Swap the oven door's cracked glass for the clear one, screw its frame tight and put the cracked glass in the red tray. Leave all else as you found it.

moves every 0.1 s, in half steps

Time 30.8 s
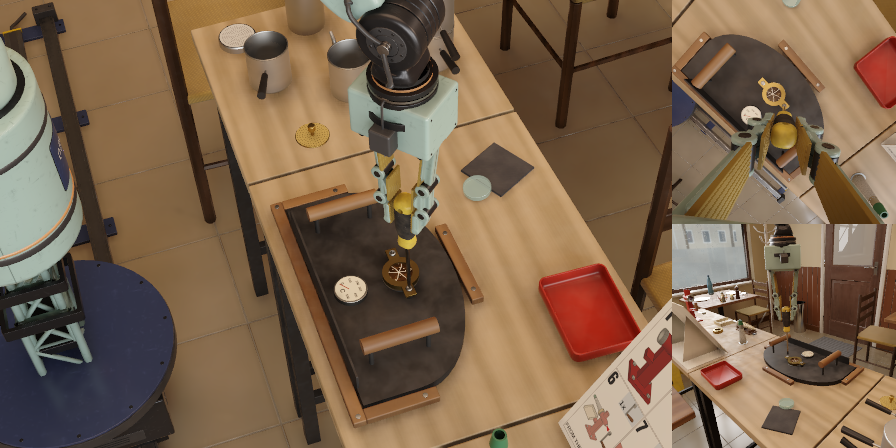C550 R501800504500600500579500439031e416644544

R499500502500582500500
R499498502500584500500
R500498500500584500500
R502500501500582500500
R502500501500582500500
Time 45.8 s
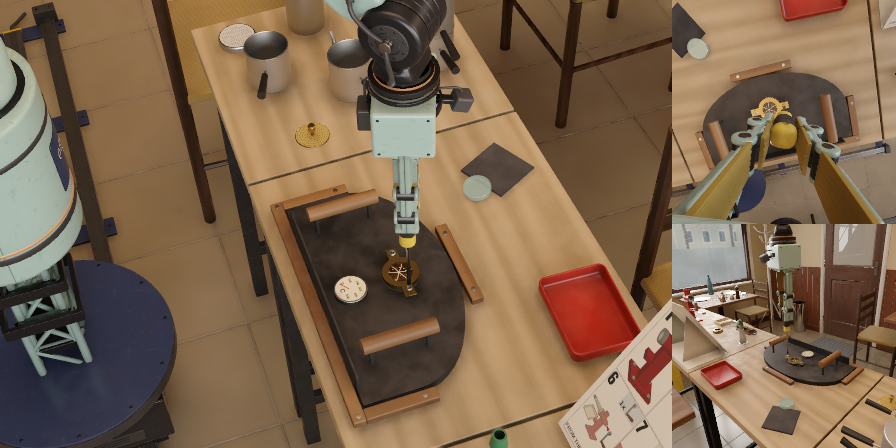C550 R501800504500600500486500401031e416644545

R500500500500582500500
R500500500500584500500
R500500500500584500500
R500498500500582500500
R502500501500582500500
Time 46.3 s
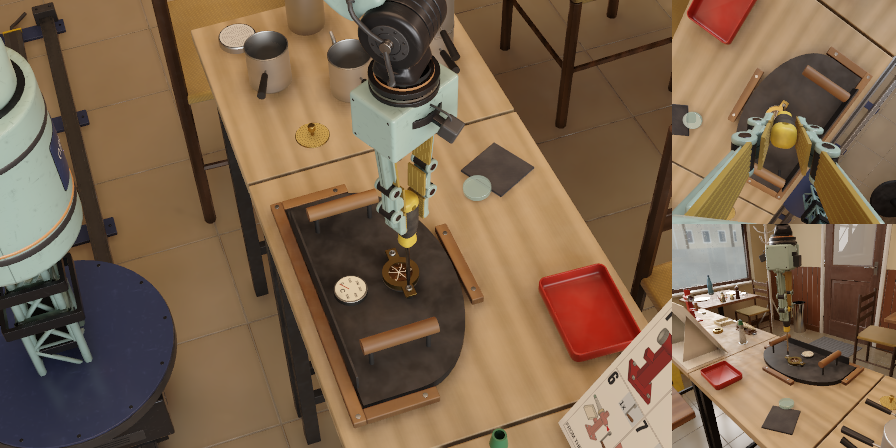C550 R501800504500600500422500438031e416644545

R500500500500582500500
R500500500500584500500
R500500500501584498500
R501500498501582498500
R501500498500582500500
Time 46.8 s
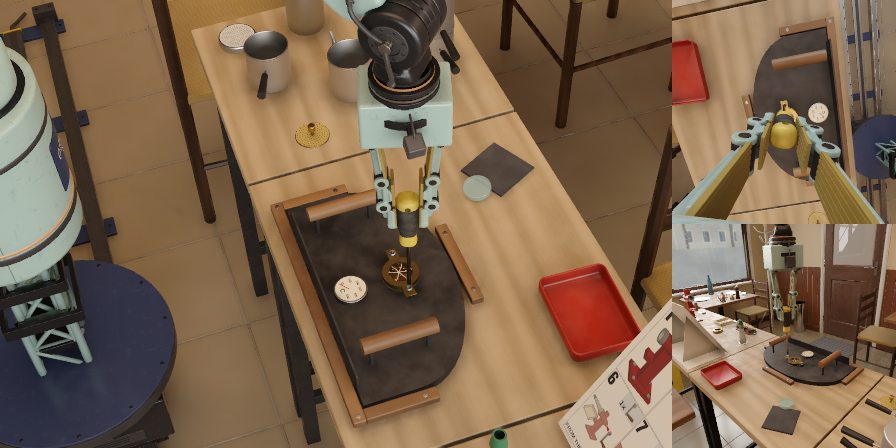C550 R502800504500600500400500509031e416644544

R500500500500582500500
R500502500500584500500
R500502500500584500500
R500500500500584500500
R500500500500582500500
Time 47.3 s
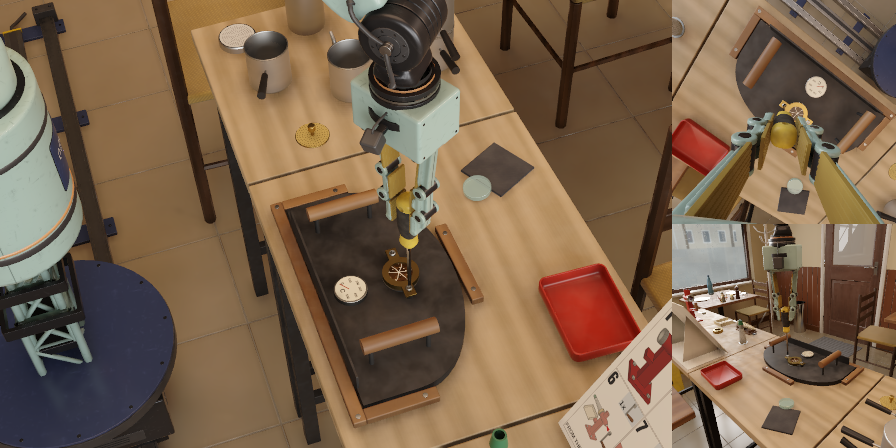C550 R502800504500600500434500575031e417644544

R500500500500580500500
R500500500500554500500
R500500500500524500500
hold
hold
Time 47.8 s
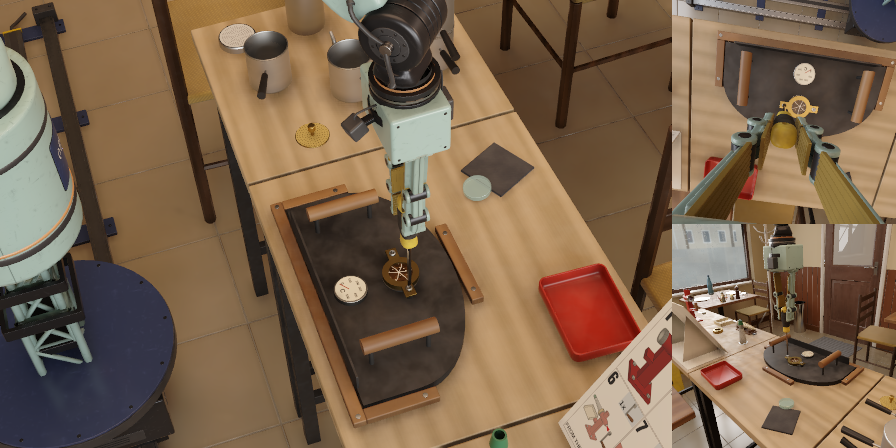C550 R502800504500600500469500595031e417644544

R500508500500500500500
R501514498500496500500
R501512498500468500500
R500504500500438500500
R499504502500420500500
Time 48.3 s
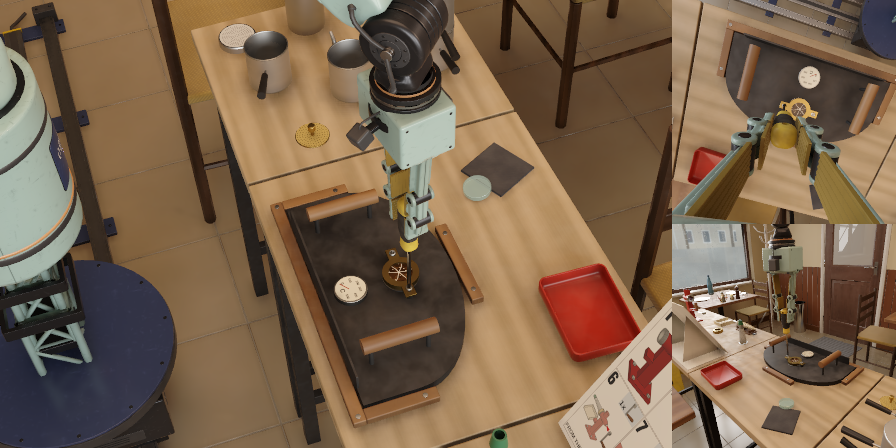C550 R502802504500600500455500589031e417645544

R499504502500414500500
R500504500500414500500
R500504500500412500500
R500504500500412500500
R499504502498414499500
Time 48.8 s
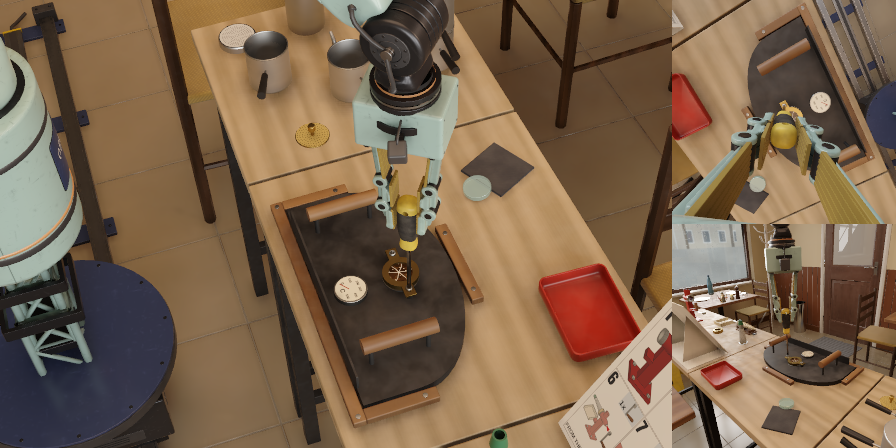C550 R502802504500600501403500525031e417645544

R499504502498416499500
R500504500498416499500
R500504500500416500500
R500504500500416500500
R500504500498416499500
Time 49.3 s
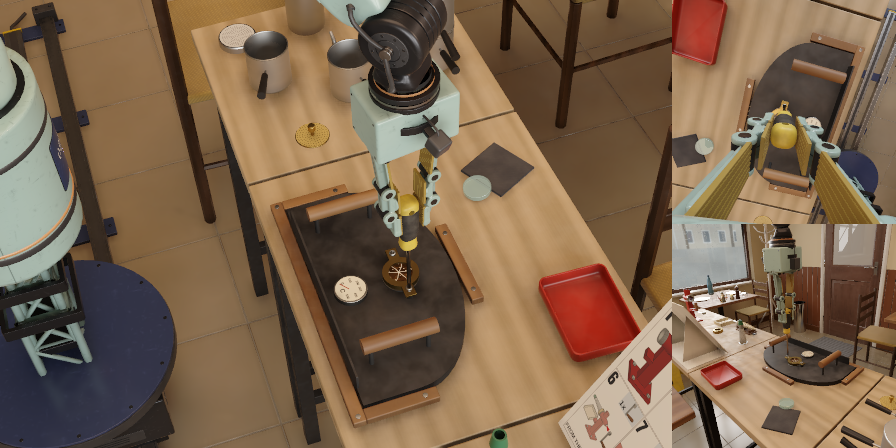C550 R501802504500600501413500451031e417645544

R500504500498416499500
R500504500500416500500
R500504500500416500500
R500504500500416500500
R498504499498416499500
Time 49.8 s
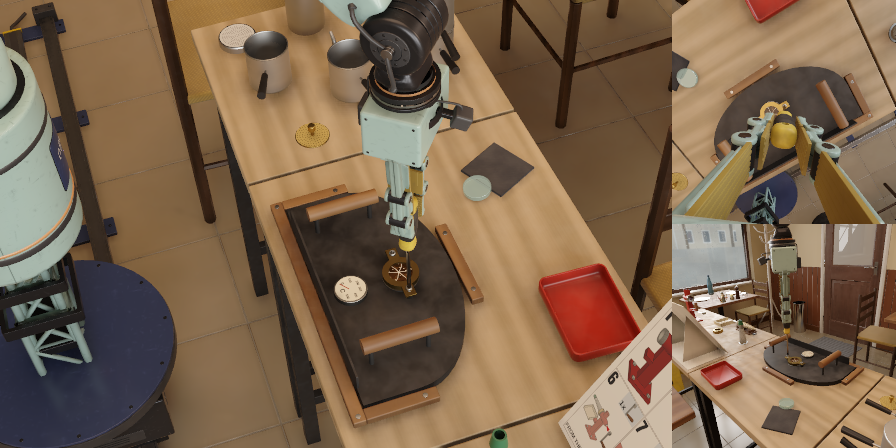C550 R501802504500600500470500405031e417645544

R500504500498418499500
R500504500500416500500
R500504500500416500500
R500504500500416500500
R498504499500416500500
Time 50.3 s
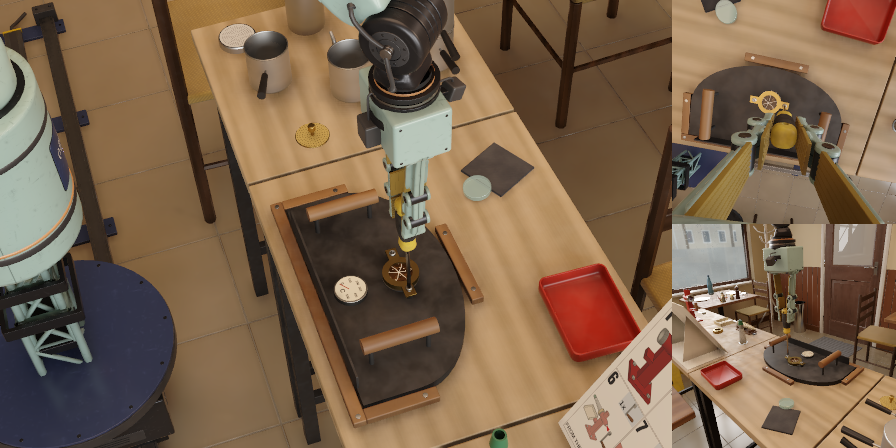C550 R501802504500600500536500407031e417645544

R498504499500416500500
R498504499500416500500
R500504500500416500500
R501504498500416500500
R501504498500416500500
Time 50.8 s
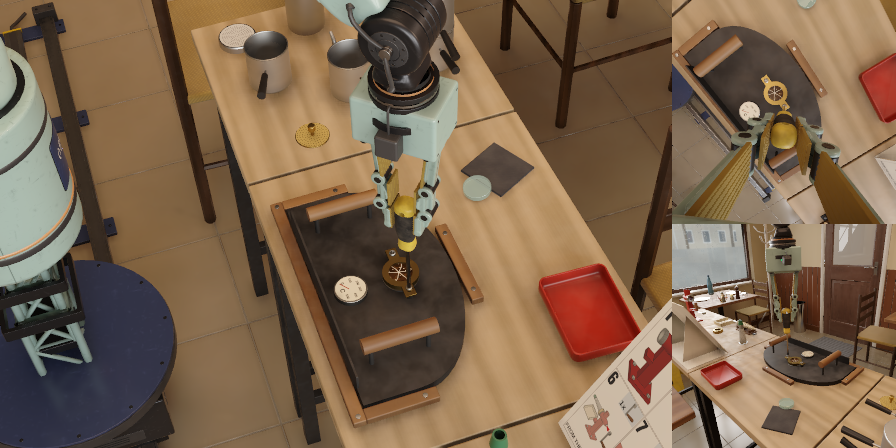C550 R501802504500600500593500464031e417645544

R500504500500416500500
R500504500498416499500
R500504500498418499500
R500504500500416500500
R501500498500432500500
